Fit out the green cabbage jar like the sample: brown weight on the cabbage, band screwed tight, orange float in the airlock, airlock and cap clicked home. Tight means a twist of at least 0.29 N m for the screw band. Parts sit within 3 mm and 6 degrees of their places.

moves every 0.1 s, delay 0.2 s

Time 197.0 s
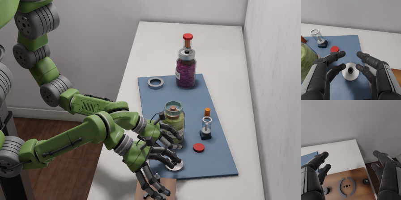C537 R512727456579557477472500404111t518437647i518563647m482563647r482437647e392722471 L521759520581559502503500400026t518521647i518479646m482480646r482521646e409730565

hold
L500499501
hold
hold
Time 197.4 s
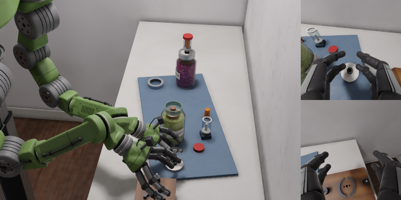C537 R512727456579557477472500404111t518437647i518563647m482563647r482437647e392722472 L521760520582557502502500400026t518521647i518479646m482480646r482521646e408730565

L499500501
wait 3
L499509501t500504500i500496500m500495500r500504500
L500520501
L500525501
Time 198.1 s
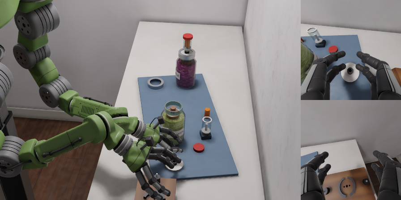C537 R512727456579557477472500404111t518437647i518563647m482563647r482437647e392722472 L521760520582557502502500400026t518521647i518479646m482480646r482521646e408730565

L500525501
L499520501
L498513501
L498506500
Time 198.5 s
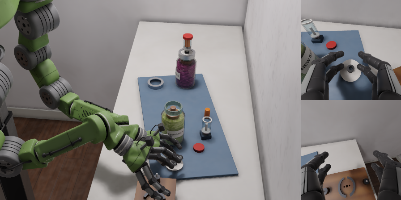C537 R512727456579557477472500404111t518437647i518563647m482563647r482437647e392722471 L522770521582557502502500400034t518525647i518475646m482475646r482525646e408732565

L499502500
hold
hold
Lt500497500i500502500m500502500r500498500
